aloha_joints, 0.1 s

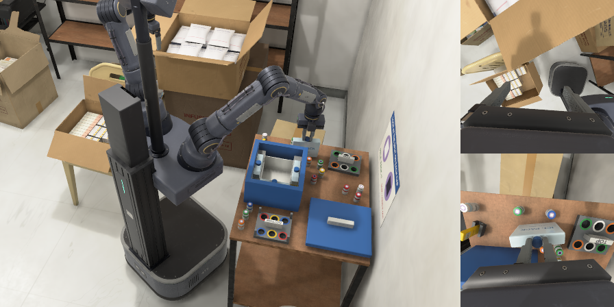R joints 18 35 -3 86 -21 54 -50, 496 -387 113, 0 0 -100, 67 -74 -1, 21. L joints 28 -3 -4 98 -18 74 -29, 311 455 292, 0 0 -100, 0 -100 0, 110. Torso joints 512. Base. Camera -754 -1111 1436, 51 48 -72, 71 -71 2
[0.497, -0.044, -0.067, 1.718, -0.309, 1.288, -0.504, 1.00, 0.317, 0.614, -0.044, 1.500, -0.373, 0.939, -0.881, 0.19, 0.512, 0.000, 0.000, 0.000]

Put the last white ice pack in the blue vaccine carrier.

[0.497, -0.045, -0.068, 1.719, -0.309, 1.287, -0.505, 1.00, 0.295, 0.551, -0.035, 1.480, -0.363, 1.024, -0.886, 0.10, 0.512, 0.000, 0.000, 0.000]
